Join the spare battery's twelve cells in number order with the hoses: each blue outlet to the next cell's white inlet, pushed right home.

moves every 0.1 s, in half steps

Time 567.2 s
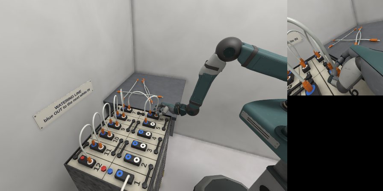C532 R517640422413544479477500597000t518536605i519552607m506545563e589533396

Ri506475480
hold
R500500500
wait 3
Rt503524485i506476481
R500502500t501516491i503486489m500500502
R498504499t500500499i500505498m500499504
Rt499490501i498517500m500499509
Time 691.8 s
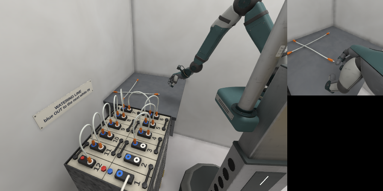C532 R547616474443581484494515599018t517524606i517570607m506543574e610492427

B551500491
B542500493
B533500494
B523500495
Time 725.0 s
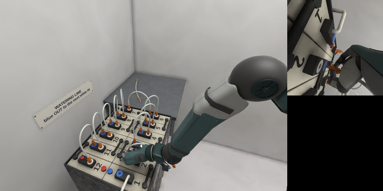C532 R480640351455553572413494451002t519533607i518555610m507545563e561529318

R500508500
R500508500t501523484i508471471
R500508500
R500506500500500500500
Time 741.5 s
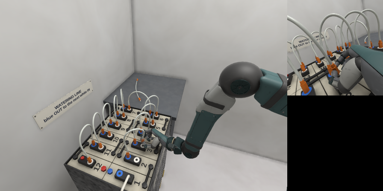C532 R496638365410542489479479595001t515535606i519556610m506545562e566539335

R502500501
Rt503520486i507472473
R502502501
hold
hold
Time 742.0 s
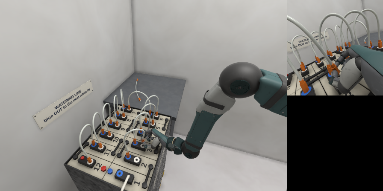C532 R496639365410542489479479595001t515535606i519556610m506545562e566539335

hold
R502498501494502499500
R502498501485504499500
R500498500478504499500
R498498499473506499500
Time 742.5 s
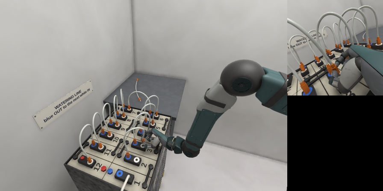C532 R497638365410541487480488597001t515535606i519556610m506545562e566537335

R498498499473506499500
R500500500478506499500
R502500501485504499500
R502500501491502500500
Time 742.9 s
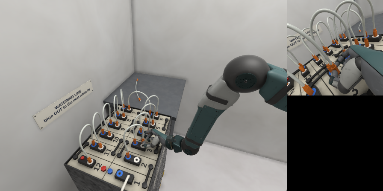C532 R496638364409539484484503599001t515535606i519556610m506545562e567534334

R500500500496502500500
R500500500t504520487
hold
hold
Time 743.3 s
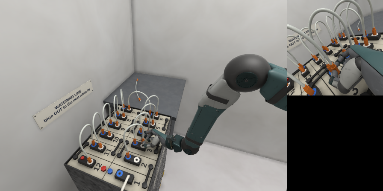C532 R496638364409539484485505599001t515535606i519556610m506545562e567533334

R500504500
R501508498
R501510498
R500510500
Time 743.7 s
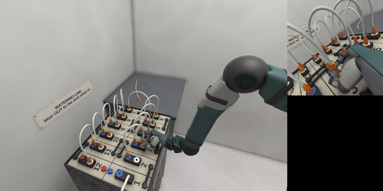C532 R496639364409539484485505599001t515535606i519556610m506545562e567534334

R500508500
R500508500
R500508500
R500508500
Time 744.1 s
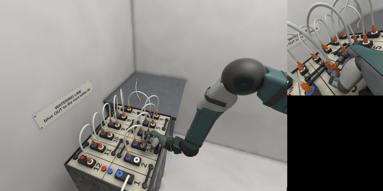C532 R496641364409539484485505599001t515535606i519556610m506545562e566536335

R502506501
hold
R500504500
hold
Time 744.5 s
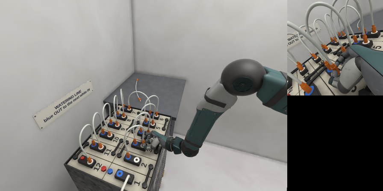C532 R496641364409539484485505599001t515535606i519556610m506545562e566536335

R500504500
R500508500
R500512500t505520488
R501516498
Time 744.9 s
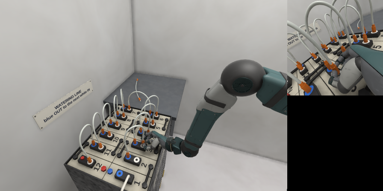C532 R496642364409539484485505599001t516535606i519556610m506545562e566537335

R502518496
R503516495
R503516495
R502510496499500497500
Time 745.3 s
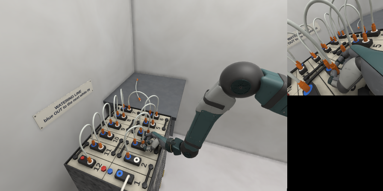C532 R496643364409538484485505599001t517534605i519556610m506545562e566539335

R501504498
R501502498
hold
hold
R500500500500500500500 B500500500
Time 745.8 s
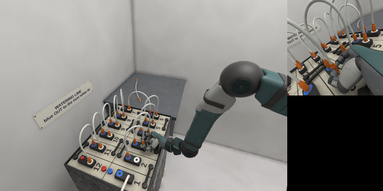C532 R496643364409539484484505599001t517535605i519556610m506545562e566538335

hold
Rt503520490i507472472
hold
R500500500
hold
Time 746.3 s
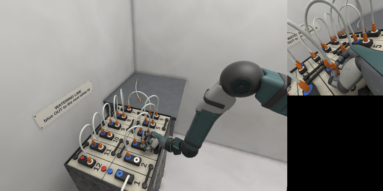C532 R496643364409539484484505599002t516534606i519556609m506545562e566538335

Ri507472471
hold
hold
R500500500
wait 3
Rt502513495i504480484
R501502498t501502499i501496498
R501504498t500498500i500502500
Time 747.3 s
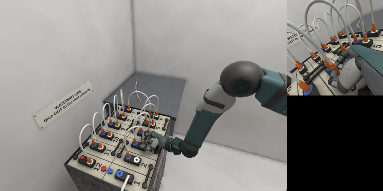C532 R496643364409539484484505599002t516534606i519556610m506545562e566538335

Rt500496500i499504500
R500504500t499492500i498510499m500499502
Rt499488501i498513498m500499506
Rt500491500i499509498m500500507
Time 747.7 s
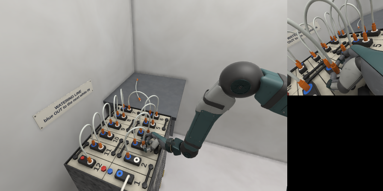C532 R496643364409539484484505599014t516526606i517566609m506544564e566538335

Rt501499500i500503499m500500506
R502498501t501504500i500499500m500500506
R502492501503500499500t501504500m500499505
R502484501504498497500i500499500
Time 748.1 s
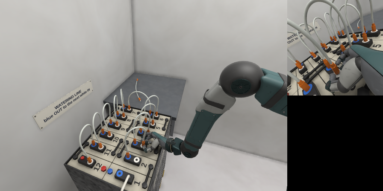C532 R497643364410539484484504599016t517525606i517569608m506544572e566538335

R502478501507498495500
R501478503507498495500
R501482503505498496500
R501486503504498497500
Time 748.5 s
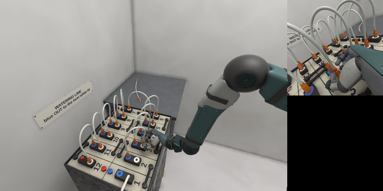C532 R497639364411543484483501599015t517526606i517568608m506543574e567533335

R502492501
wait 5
R498500499
hold
hold
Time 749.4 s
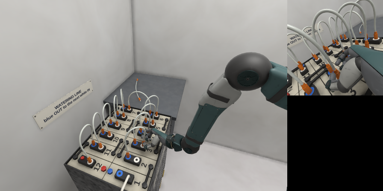C532 R497638364411544484482500598015t517526606i517568608m506543574e567532334

hold
R503498499t501503500i501495500
R504496497
R504498497t500503500i500495500
Rt500503500i500495500
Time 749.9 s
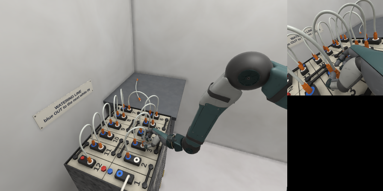C532 R497638364411544484482500598010t518529606i518563608m506543574e568532334

Ri500495500
Rt500503500i501495500
Rt500503500i501495500
Rt500503500i501495500
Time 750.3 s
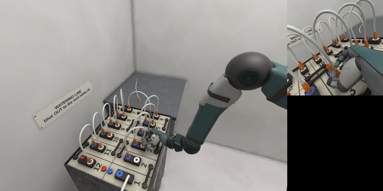C532 R497638364411544484482500598003t517532606i519557608m506543574e567532334

Rt500503500i500495500
Rt500503500i500495499
Rt501504498i501495497
Rt502515491i503485489m500500498
Rt504524483i506477481m500500497
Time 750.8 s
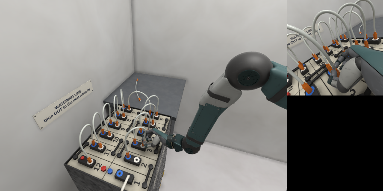C532 R497638364411544484482500598000t518535606i519554608m506543573e567532334

R500498500t504526482i506476480m500500497
Rm500500497
Rt503523485i505478483m500500497
Rt502520488i504480486m500500497
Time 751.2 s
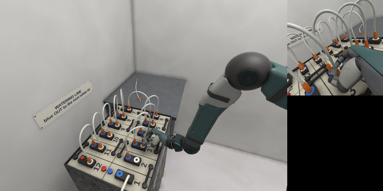C532 R497638364411544484482500598000t518537605i519554607m506544569e567532334

Rt502516491i504483489m500500497
Rt501513494i502486492m500500497
R503496499t501512494i502487492m500500497
Rm500500497
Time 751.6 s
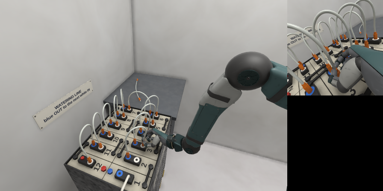C532 R497638364411544484482500598000t518536606i520554608m506544566e568532334

hold
hold
R492498502i502486491m500501498
R483498502
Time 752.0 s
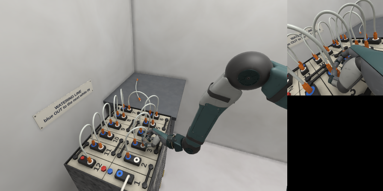C532 R497637364411544484482500598000t517536606i520554608m506544563e567532334

hold
hold
R498504499
R498510499500500500500
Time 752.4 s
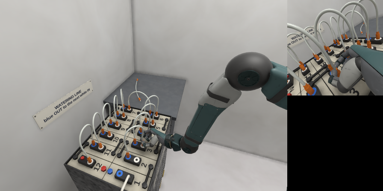C532 R495637364411543484482500598000t517536605i519554608m506545562e567532334

R499518497
R502524496t502515492i503484490
R503528495t503518490i504482488
R503532495499500497500t503520488i505481486
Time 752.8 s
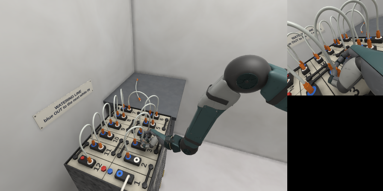C532 R495639363411543484482499598000t518536605i519553607m506545562e566534334

R502534496t503523487i504479484
R501532494t503524485i505477483
R504530493t503525485i505477483
hold
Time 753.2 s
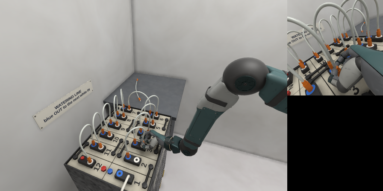C532 R495640363411543483481499598000t518537603i520553605m506545562e566536334

hold
R504512497
R503500499t503524486i505477484
R502500501
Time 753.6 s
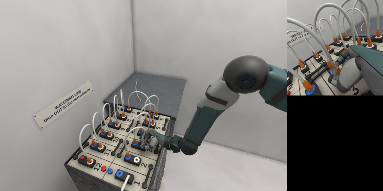C532 R495640363412544483481500598000t518537604i519553606m506545562e566534334

hold
R500502500t503524484i505476482
hold
Ri505477482m500500501
Rt502517491i503485489m500500503
Rt500502499i500502498m500499506
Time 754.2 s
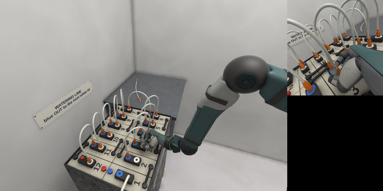C532 R495640363412544483481500598000t518537604i519553607m506545563e566534334

Rt499490503i498515501m500497508
Rt499487503i497517501m500499508
Rt499486502i497516501m500500506
Rt500493500i499506500
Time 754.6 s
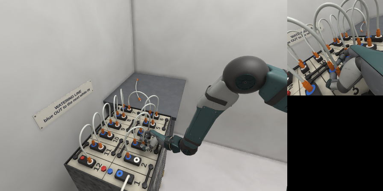C532 R495640363412544483481500598016t517526607i517570608m506543572e566534334

Rm500501502
R503498499i500498500
R519488494503498495500t500501500
R539474487505496487500
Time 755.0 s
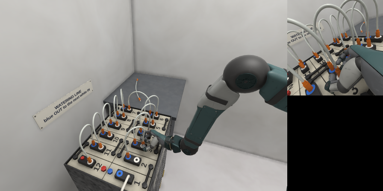C532 R496639363412545483481500598019t517523606i517570607m506544574e567533334

R557460467508492477500
R560450448509486471500
R552448433510482469500
R543448425510478469500
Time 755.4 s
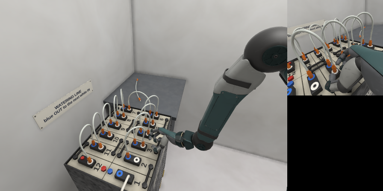C532 R508631354424561480473498596018t517524606i517570607m506544574e573515329

R535450423510476469500
R527450421509474471500
R518450421508472473500
R511452422510470473500
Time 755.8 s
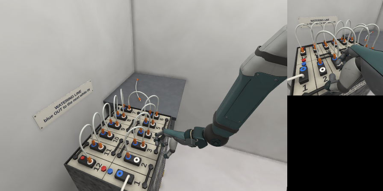C532 R515621339442577473456498590018t517524606i517570607m506544574e583499318

R505452423509470475500
R501452423509468475500
R497454426508468477500
R492456427508468477500
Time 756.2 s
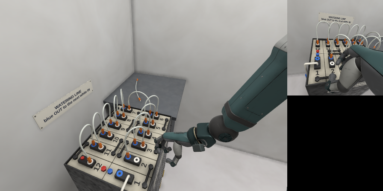C532 R517612324462587468438502578018t517524606i517570607m506544574e593488308

R486456429509468480500
R484458430509468480500
R480458428509468480500
R477458429509466480500
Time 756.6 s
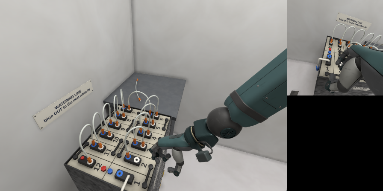C532 R515603310483593468422508563018t517524606i517570607m506544574e600483301

R477460429508466481500
R476460430508466481500
R475462429508466481500
R475462429510466482500
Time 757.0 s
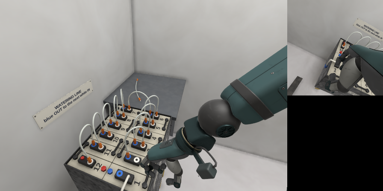C532 R511595296503596472411516543018t517524606i517570607m506544574e602482297

R476464428509466484500
R476462428509468484500
R476462428507468483500
R477462429510466482500
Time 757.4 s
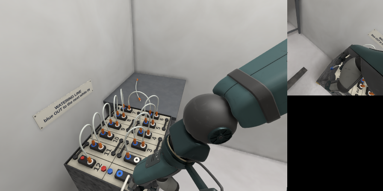C532 R506588283520596481406524522018t517524606i517570607m506544574e599484293

R480464428509466484500
R484464430508468486500
R489468437507472488500
R494472449506478489500
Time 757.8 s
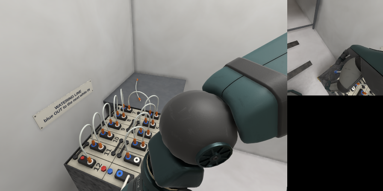C532 R503580270534594493406534502018t517524606i517570607m506544574e594487288

R498484470503488495500
R500494487
hold
hold
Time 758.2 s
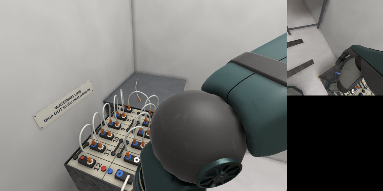C532 R503578266536593496407536498018t517524606i517570607m506544574e592488286

hold
hold
hold
R500502500
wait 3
B500500499
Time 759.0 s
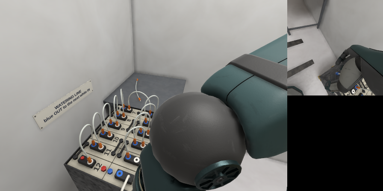C532 R503579266536593496407536498018t517524606i517570607m506544574e592488286

B500500491
B500500476
R498500504 B500500458
B500500444
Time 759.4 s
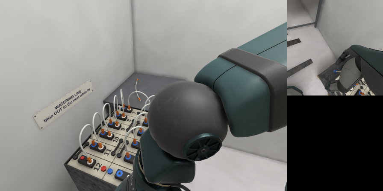C532 R502579274536593494407536503018t517524606i517570607m506544574e593488290

R500500504 B500500434
B500500428
B500500428
B500500433
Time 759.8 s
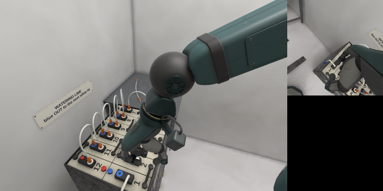C532 R503579303534593487409536522018t517524606i517570607m506544574e595488300

B500500442
B500500455
B500500471
R501500498 B500500488
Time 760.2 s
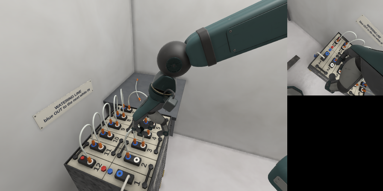C532 R508579323532593482413536534018t517524606i517570607m506544574e598488307

R500500496 B504500497
B510500498
B517500495
B524500491
